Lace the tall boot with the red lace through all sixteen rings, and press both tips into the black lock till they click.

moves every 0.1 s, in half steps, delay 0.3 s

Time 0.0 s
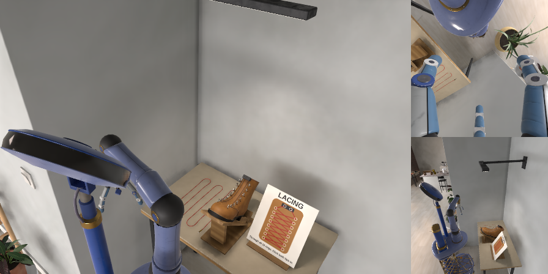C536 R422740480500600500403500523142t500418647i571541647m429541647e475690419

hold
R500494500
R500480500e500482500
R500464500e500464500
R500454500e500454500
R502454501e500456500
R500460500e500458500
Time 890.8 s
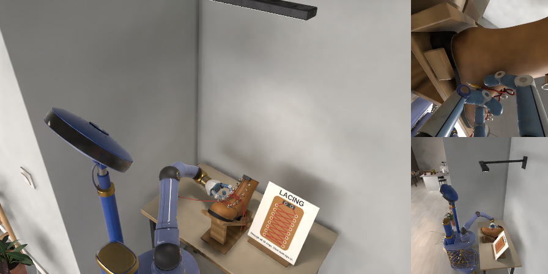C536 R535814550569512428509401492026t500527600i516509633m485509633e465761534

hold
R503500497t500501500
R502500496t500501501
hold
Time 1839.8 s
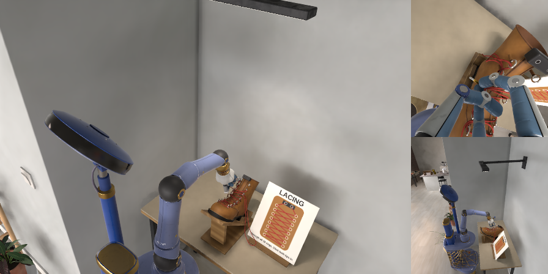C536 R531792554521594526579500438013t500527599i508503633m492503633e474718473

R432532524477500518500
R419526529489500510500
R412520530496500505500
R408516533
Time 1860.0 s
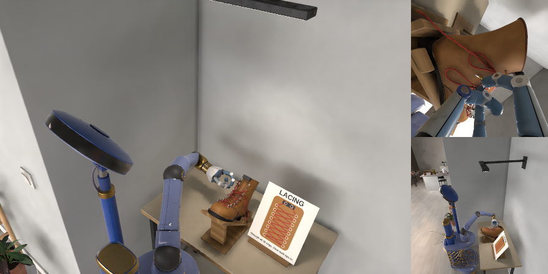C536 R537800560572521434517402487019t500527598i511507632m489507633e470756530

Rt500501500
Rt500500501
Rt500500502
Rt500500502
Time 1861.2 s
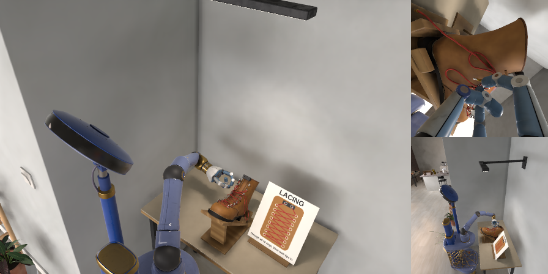C536 R537800560572521434517402487019t500526598i511507632m489507633e470756530

Rt500500502
Rt500500502
hold
Rt500500498
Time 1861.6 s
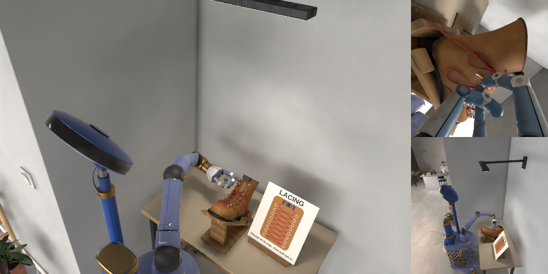C536 R537800560572521434517402487019t500527598i511507632m489507633e470756530

Rt500499498
hold
hold
hold
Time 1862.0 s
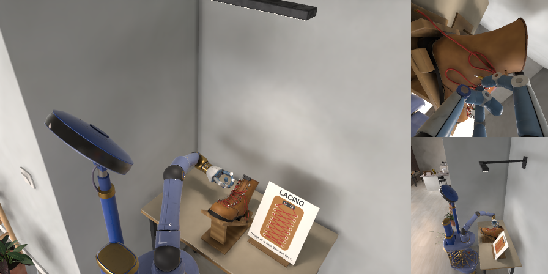C536 R537800560572521434517402487019t500527598i511507632m489507633e470756530

Rt500501500
Rt500501501
hold
Rt500501502
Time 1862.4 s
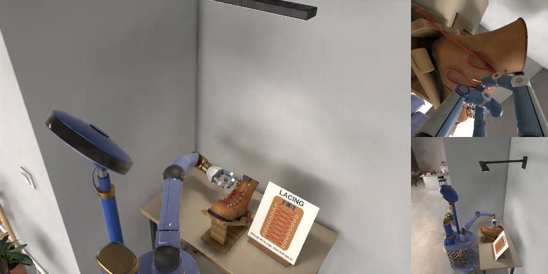C536 R537800560572521434517402487019t500526597i511507632m489507633e470756530

hold
Rt500500499
Rt500499499
hold
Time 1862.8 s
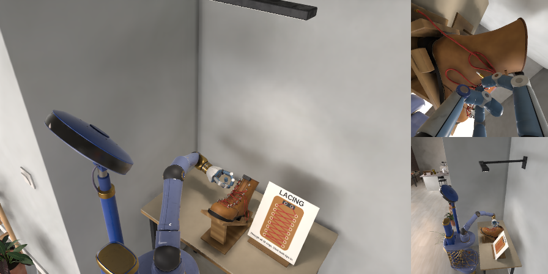C536 R537800560572521434517402487019t500527599i511507632m489507633e470756530

Rt500499499
hold
Rt500501500
Rt500501501
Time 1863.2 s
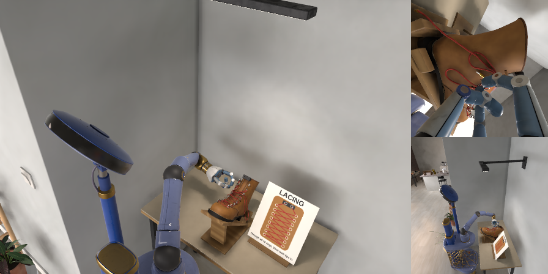C536 R537800560572521434517402487019t500527598i511507632m489507633e470756530

hold
Rt500500502
hold
Rt500499498
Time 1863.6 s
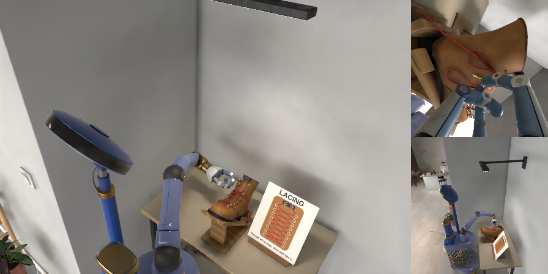C536 R537800560572521434517402487019t500527599i511507632m489507633e470756530

Rt500499498
hold
Rt500500499
hold
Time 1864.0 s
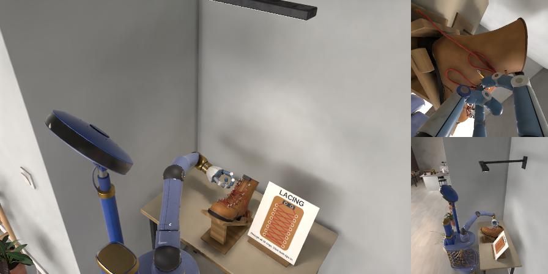C536 R537800560572521434517402487019t500527598i511507632m489507633e470756530

Rt500501500
Rt500501501
Rt500501502
Rt500500502
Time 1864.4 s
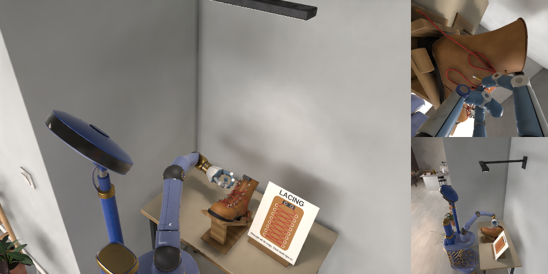C536 R537800560572521434517402487019t500527597i511507632m489507633e470756530

hold
Rt500499499
hold
hold
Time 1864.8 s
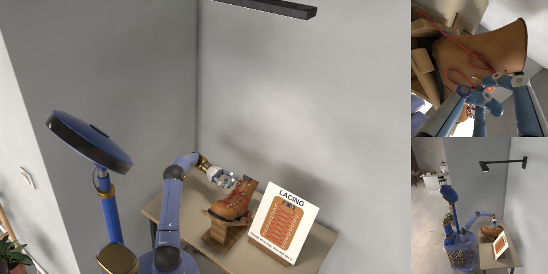C536 R537800560572521434517402487019t500527599i511507632m489507633e470756530

Rt500500499
hold
Rt500500501
hold
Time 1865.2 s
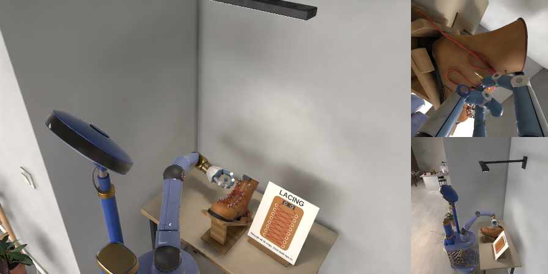C536 R537800560572521434517402487019t500527598i511507632m489507633e470756530

Rt500501502
hold
hold
Rt500499498
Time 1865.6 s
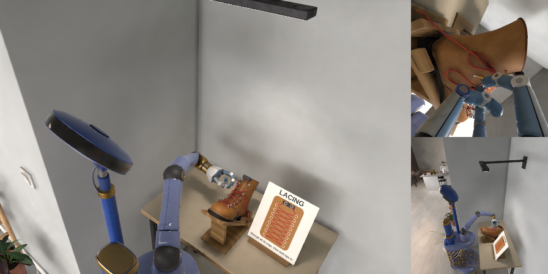C536 R537800560572521434517402487019t500527599i511507632m489507633e470756530

Rt500499499
Rt500499499
Rt500500499
hold
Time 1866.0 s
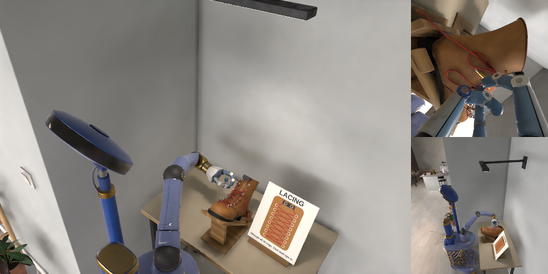C536 R537800560572521434517402487019t500527598i511507632m489507633e470756530

Rt500500501
hold
Rt500500502
hold
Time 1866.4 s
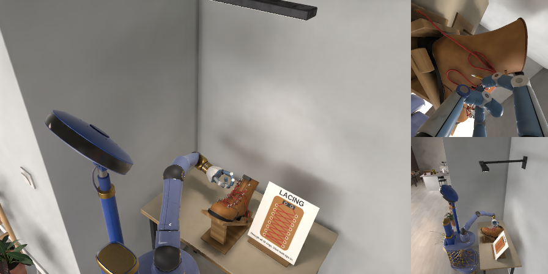C536 R537800560572521434517402487019t500527597i511507632m489507633e470756530

Rt500501501
R503498497502494501500t500500498
R508498493505486502500
R508498488511478505500t500499499
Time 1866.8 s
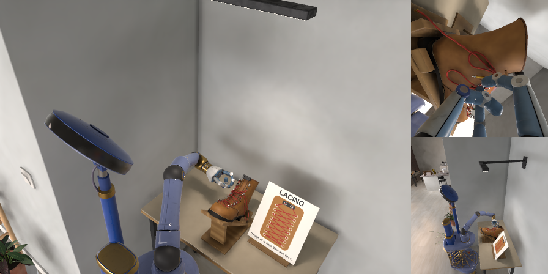C536 R537800560572521434517402487019t500527599i511507632m489507633e470756530

R509498484513474506500t500499499
R511500485511480505500
R517502488t500501500
R514504493501498503500t500501501
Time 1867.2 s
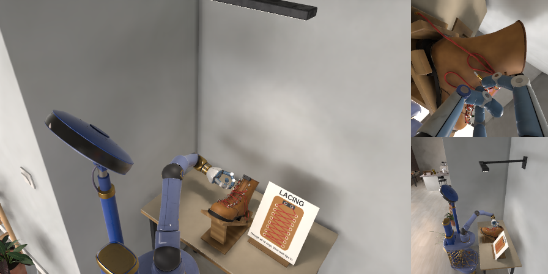C536 R539800559579526445520403484019t500527598i511507632m489507633e468746523

Rt500501502
R501500498t500501502
hold
Rt500499498
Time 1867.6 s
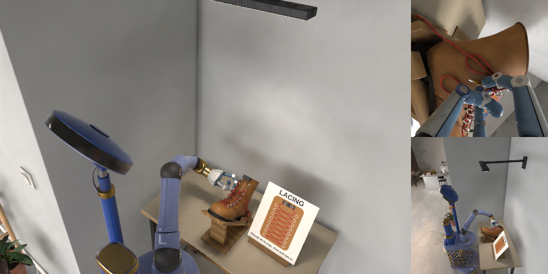C536 R542801557582529451523404483019t500527598i511507632m489507633e468744520

Rt500499499
hold
R503500499t500500499
R503500497t500500499
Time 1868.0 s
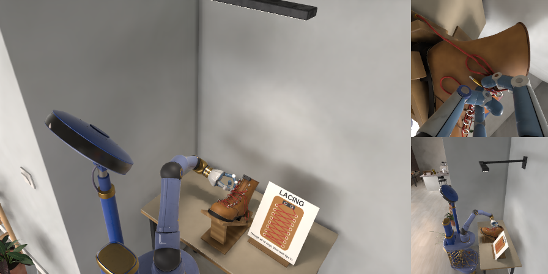C536 R542801557582529451523404482019t500527598i511507632m489507633e468743520

R503500497t500501500
R503500499t500500501
R503500499t500500502
R503500497t500500502
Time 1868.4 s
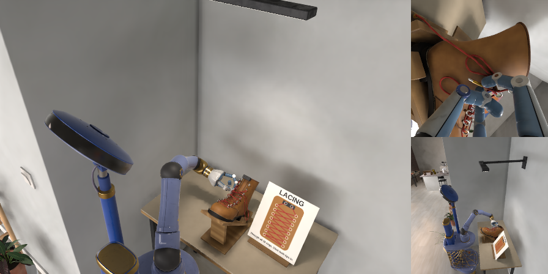C536 R543801556582529451523404482019t500527597i511507632m489507633e468743520

R503500497
Rt500500498
R500500500t500499499
Rt500499499
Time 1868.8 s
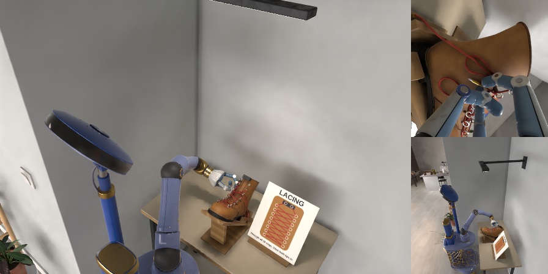C536 R543801556582529451523404482019t500527600i511507632m489506633e469743520

Rt500499499
Rt500500499
hold
Rt500501501
Rt500501502
R500504500
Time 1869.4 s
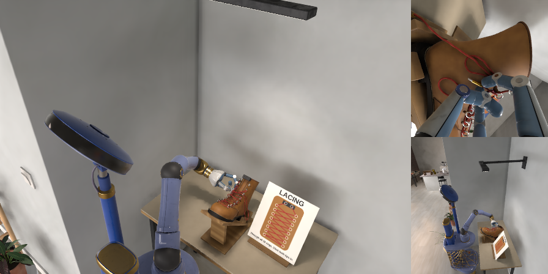C536 R543801556582529451523404482019t500527598i511507632m489506633e469743520

R500506500503500499500
R500506500t500499499
hold
hold
Rt500500499
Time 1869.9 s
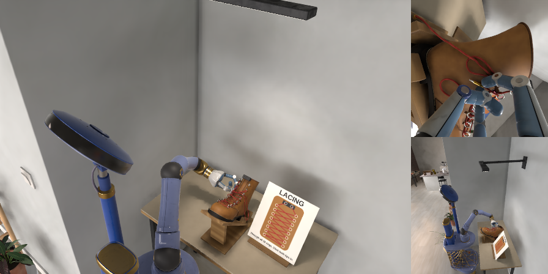C536 R543802556582529451523404481019t500528599i511507632m490507632e468744520

hold
Ri497498501m503497501
Rt500500501i496497500
Ri496497499m504497499
